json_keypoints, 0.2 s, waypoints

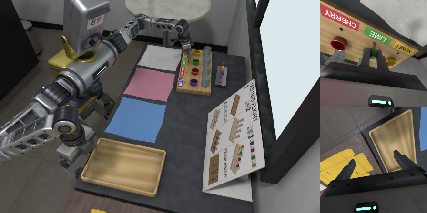R 305 -381 982, 0 0 -100, 0 100 0, 110. L 357 527 852, 26 14 -96, -48 88 1, 19. Base. Camera 697 -627 1665, -28 62 -73, 90 43 1
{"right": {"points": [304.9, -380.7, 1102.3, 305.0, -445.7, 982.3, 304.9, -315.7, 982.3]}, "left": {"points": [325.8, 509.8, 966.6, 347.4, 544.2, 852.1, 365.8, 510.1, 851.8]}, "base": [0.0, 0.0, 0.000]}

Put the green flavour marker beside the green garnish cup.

{"left": {"points": [325.1, 509.2, 963.6, 351.0, 535.4, 849.0, 360.6, 517.8, 848.9]}}
